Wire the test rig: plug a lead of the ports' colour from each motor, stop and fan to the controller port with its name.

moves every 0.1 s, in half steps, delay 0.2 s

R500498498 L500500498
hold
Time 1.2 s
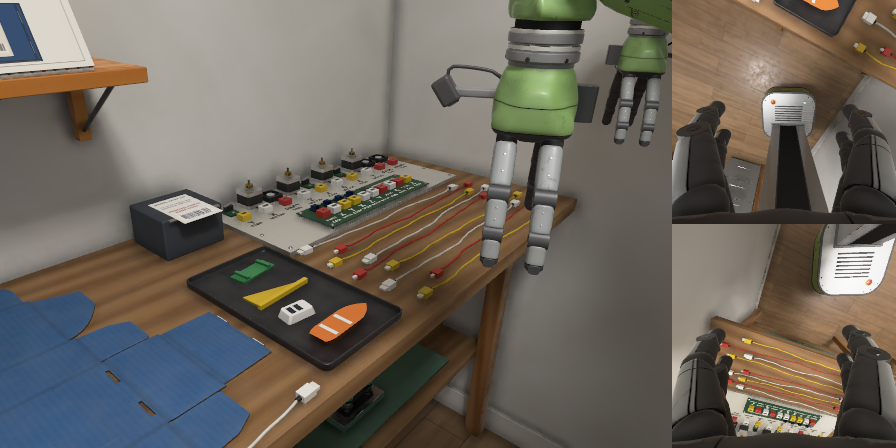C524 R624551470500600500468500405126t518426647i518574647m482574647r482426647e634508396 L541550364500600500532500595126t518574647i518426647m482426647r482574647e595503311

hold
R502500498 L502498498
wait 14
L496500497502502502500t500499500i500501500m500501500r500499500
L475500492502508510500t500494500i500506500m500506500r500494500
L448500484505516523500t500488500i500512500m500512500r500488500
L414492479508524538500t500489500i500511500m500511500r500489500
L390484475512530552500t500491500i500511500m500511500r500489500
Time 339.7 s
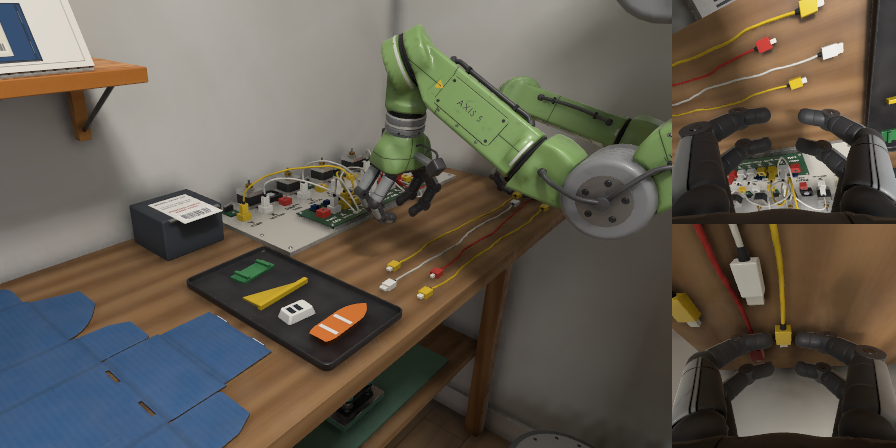C524 R607603529528591530427500568018t518483631i518518630m482517631r482483631e648553461 L523582444499599517413507451026t519521631i518479631m482479630r482521631e579551389

Ri500496501m500495500r500505500
Rt500498500i500501500m500495500r500505500
Ri500501500m500495500r500505500
Rm500495500r500505500
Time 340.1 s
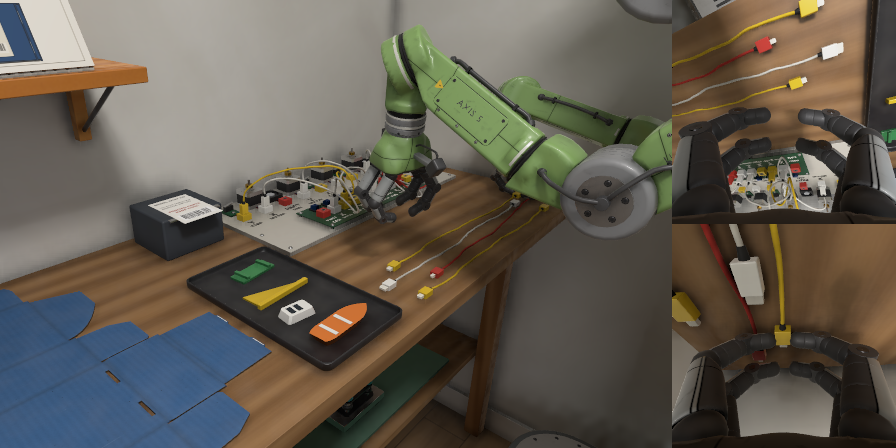C524 R607603529527591530427500568012t518485631i518514631m482512631r482489631e648553460 L523582444499599517413507451026t519521631i518479631m482479630r482521631e579551389

Rm500495500r500505500
Rm500495500r500505500
Rm500494499r500506499
Rm500493499r500506499
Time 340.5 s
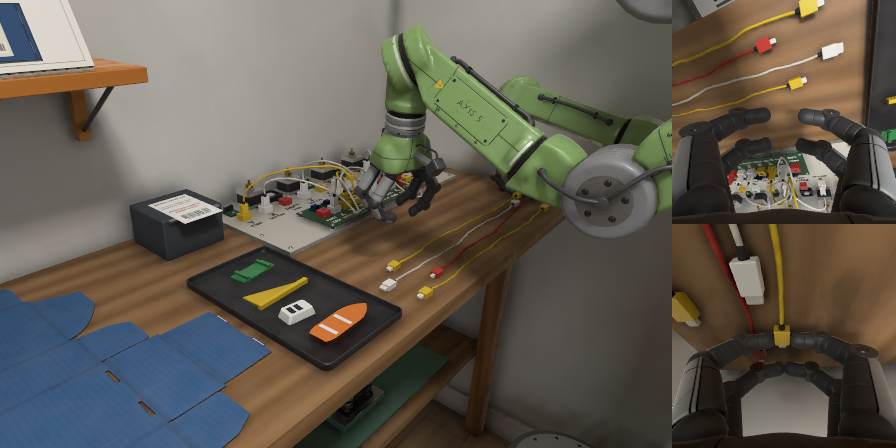C524 R607603529528591530427500568014t518483630i518514630m482507632r482494632e648553460 L523582444499599517413507451026t519521631i518479631m482479630r482521631e579551389

Rt500504500i500497499m500495497r500505497
Rt500506499i500494498m500493495r500508495
Rm500492494r500508494
Rr500508495
hold
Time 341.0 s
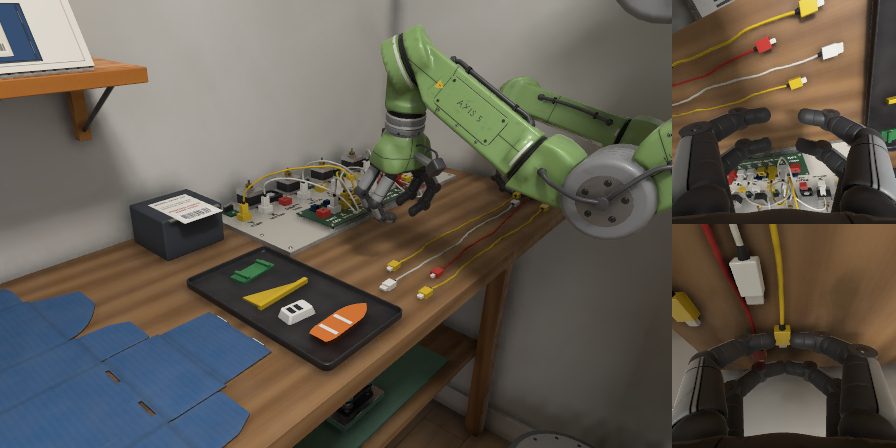C524 R607603529528591530427500568011t518486630i518513630m482506632r482494632e648553460 L523582444499599517413507451026t519521631i518479631m482479630r482521631e579551389

hold
Rt500504498 Lt500498506i500506504m500508503r500492503
Li500504504
Lt500499505i500502504m500508503r500492503
Lt500501503i500497505m500507503r500491503
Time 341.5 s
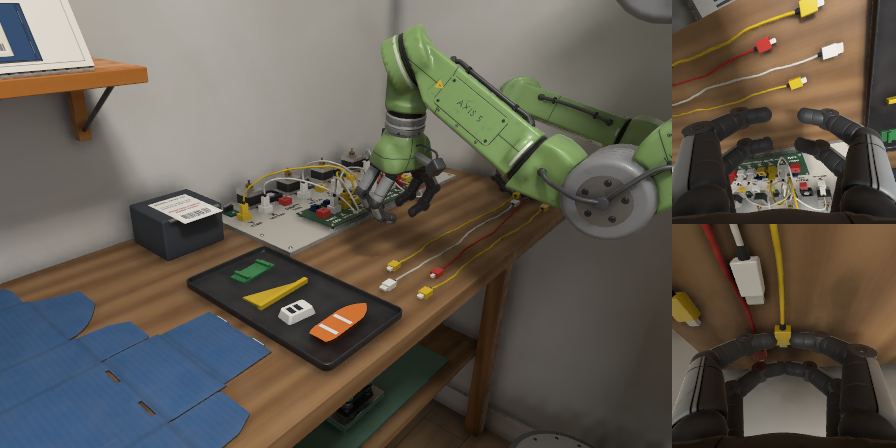C524 R607603529528591530427500568010t518486630i518513630m482506632r482495632e648553460 L523582444499599517413507451022t519520636i518482634m482484633r482516633e579551389

Li500496504m500504503
Lt500501502i500495504m500501504r500496503
Li500495504m500498504r500501504
Lt500501501i500495504m500496504r500503504
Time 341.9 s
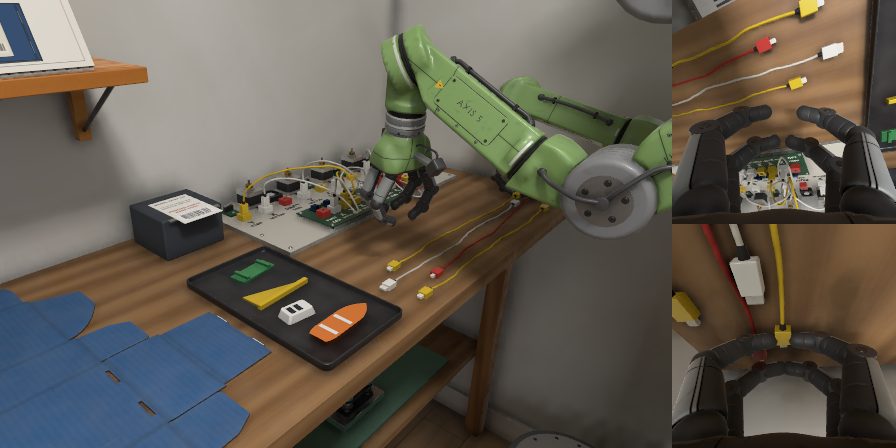C524 R607603529528591530427500568010t518486630i518513630m482506632r482495632e648553460 L523582444499599517413507451027t519521639i518478639m482489637r482508637e579551389

Lt500501501i500495504m500496505r500504505
Lt500501501i500495503m500495504r500504504
Lt500505504i500494503m500495504r500505504
Lt500510506m500495504r500505504
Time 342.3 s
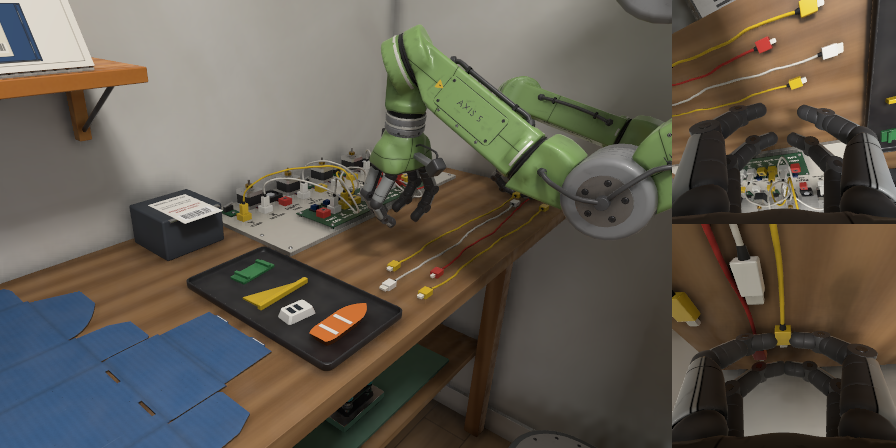C524 R607603529528591530427500568010t518486630i518513630m482506632r482495632e648553460 L523582444499599517413507451034t519522641i518471644m482484643r482513643e579551389

L502498500t500508505
R500490498 L505492507502500498500
R500474498 L507484517507502495500
R495444495497498508500 L510474528509502491500
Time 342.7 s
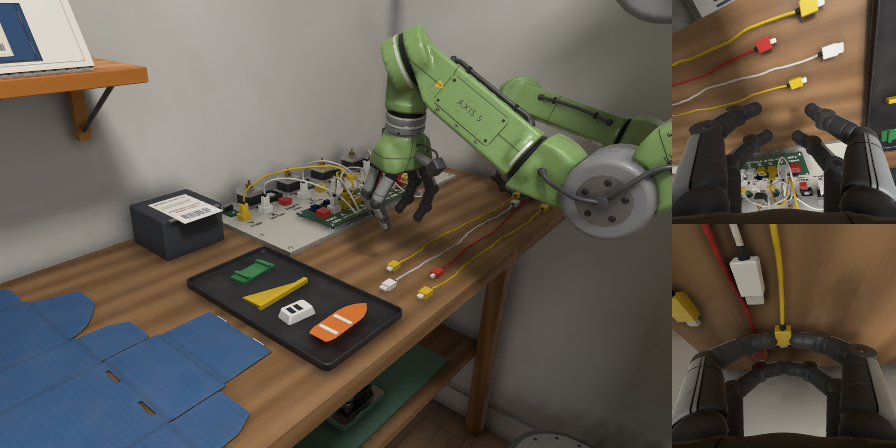C524 R607603529528591530427500568010t518486630i518513630m482506632r482495632e648553460 L523582444499599517413507451048t519531646i518467646m482479647r482518647e579551389

R487418492494498515500 L513466536514500488500
R478402486490498525500i500493497m500492495r500509495e496470501 L516462541514500488500
R469404479487496530500t500505498i500492496m500490494r500510494 L516462541514500488500
R450420468482494538500t500506497i500491495r500511493e491486507 L516462541516502488500e484486514
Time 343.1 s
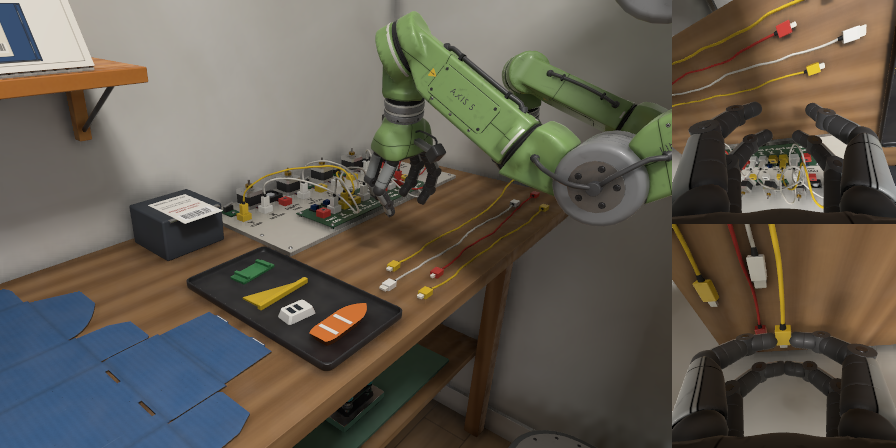C524 R604587527517595527426495567010t518486630i518513630m482506632r482495632e648548460 L526576452507596525414518453048t519531647i518467646m482479647r482518647e576546392

R432444457479492543500i500490495m500488493r500512492e491500509 L516464541516502488500e481496515
R416468451481492546500t500507497i500489495m500487492r500513492e495506503 L514464541514500488500e479496517
R411488448481494546500t500508496i500488494m500486491r500514491e502510498 L514464541514500486500
R409502444479494545500 L516464541514502486500
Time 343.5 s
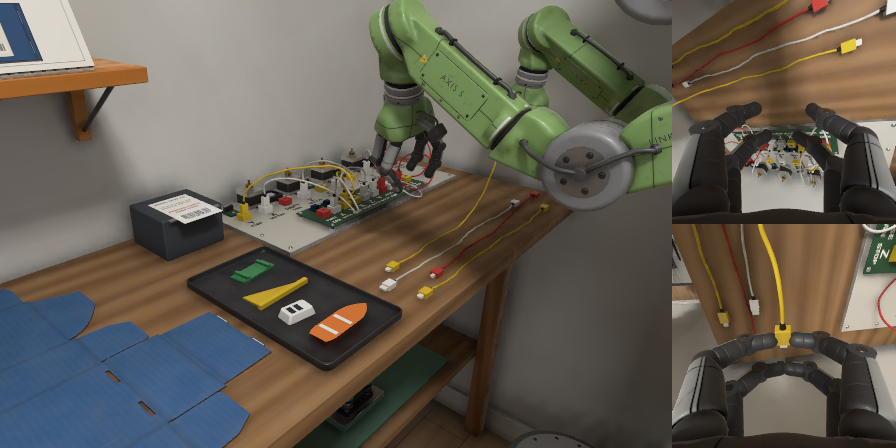C524 R589575519488598515426481565010t518487630i518513630m482506632r482495632e647546461 L529568462515592535416530456048t519531647i518467646m482479647r482518647e572544395

R409506444479492545500 L516466539514502488500
R409510444481492544500 L517476537514500490500
R407516443481492544500 L517490533511500492500
R409520444481494542500 L514504524507500495500
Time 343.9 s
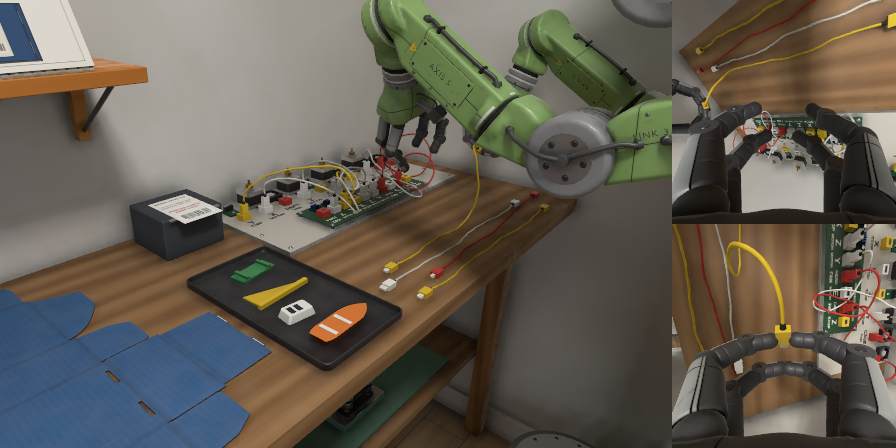C524 R569575508458591501431467565009t518487630i518513630m482506632r482495632e648551460 L533561470524587543419542460048t519531647i518467646m482479647r482518647e569542398

R409524444484494540500 L512514516
R411526446484494540500 L511518510
R413526448484494540500 L509520505502500500500
R430522457487496532500 L507516505
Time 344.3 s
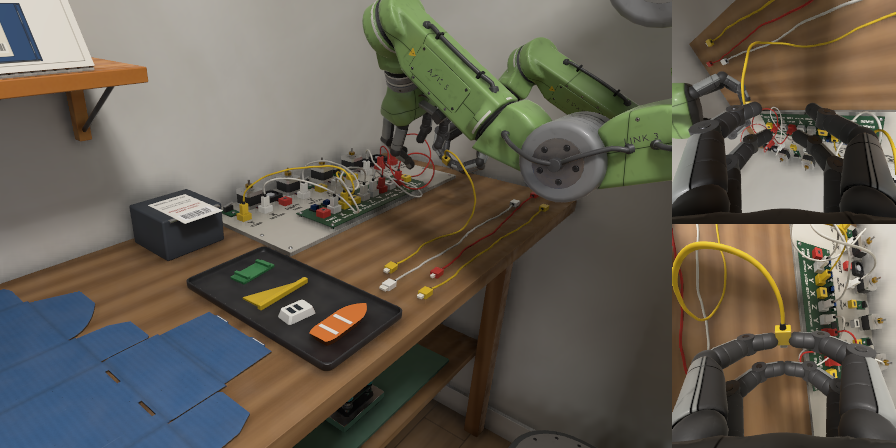C524 R549580496435575488439457566009t518487630i518513630m482506632r482495632e649557460 L535564475526585546420545461048t519531647i518467646m482479647r482518647e569544399

R448516468490496525500 L506512503
R472510482
R491504493
R500500498500500502500t500506496i500490495m500488492r500513492
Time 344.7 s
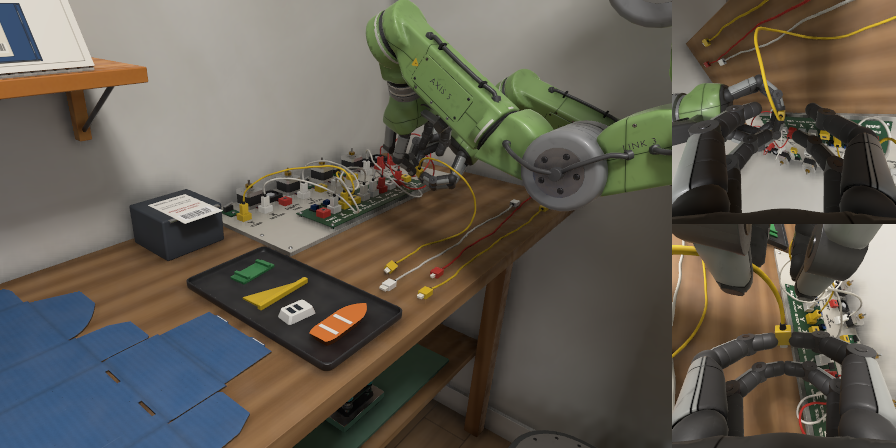C524 R538583489424562482445452568009t518487630i518513630m482506632r482495632e649561460 L536566476526585546420545462048t519531647i518467646m482479647r482518647e570546398

Rt500504498i500493497m500491495r500509495
Rt500503498i500494497m500492495r500508495
hold
Re504488499
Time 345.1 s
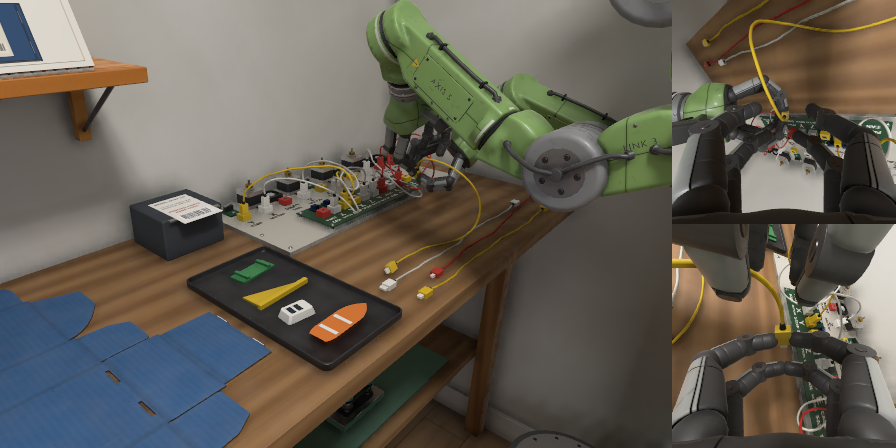C524 R537583489423561481445451568010t518487630i518513631m482506632r482495632e649561460 L536566476526585546420545462048t519531647i518467646m482479647r482518647e570546398

L502504500500500498500
L504512503
L507524507503500496500
L508528511503500494500
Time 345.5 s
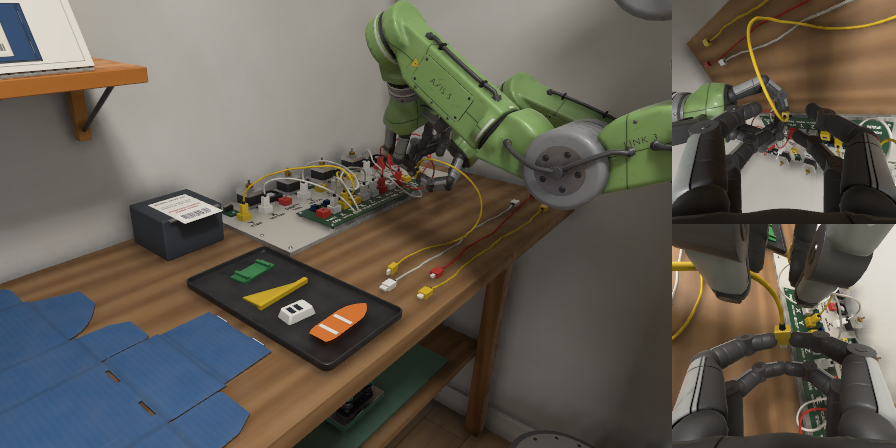C524 R537583489423561481445451568010t518486630i518513631m482506632r482495632e649560460 L536568476526585546420546461048t519531647i518467646m482479647r482518647e570546398

L511530510503498494500
L511528508
L509520505
L507514505
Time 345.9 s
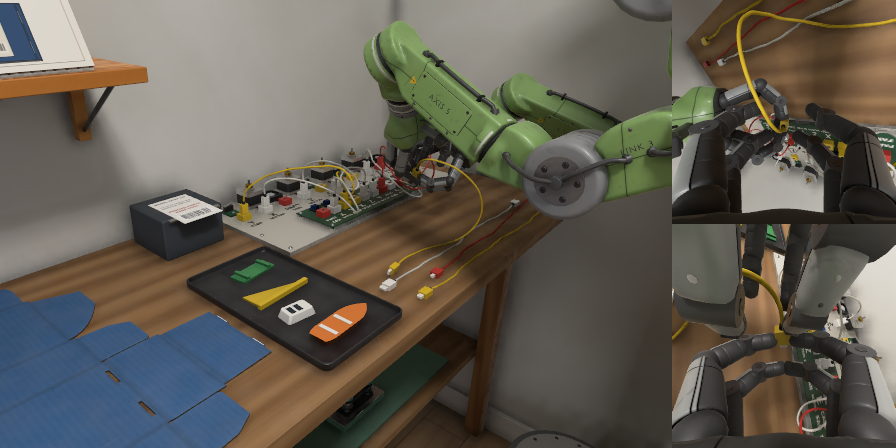C524 R537583489423561481445451568010t518486630i518513631m482506632r482495632e649560460 L538574478529583548422549462048t519531647i518467646m482479647r482518647e571549398

L506508503
hold
hold
hold
